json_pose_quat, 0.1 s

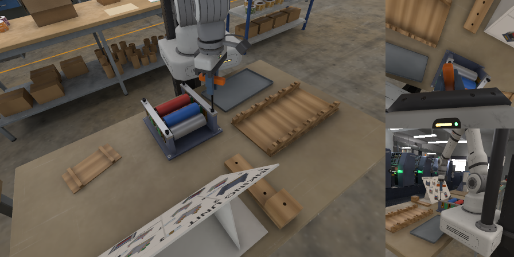R 442 -77 199, -1 0 -100, 66 -75 -1, 17. Base. Camera 893 -272 552, -66 17 -73, 35 93 -9
{"arm": {"position": [0.442, -0.077, 0.199], "rotation": [0.002, -0.936, -0.351, 0.005], "gripper": 0.017}, "base": [0.000, 0.000, 0.000]}

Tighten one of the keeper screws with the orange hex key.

{"arm": {"position": [0.442, -0.076, 0.198], "rotation": [0.000, -0.846, -0.532, 0.005], "gripper": 0.000}}
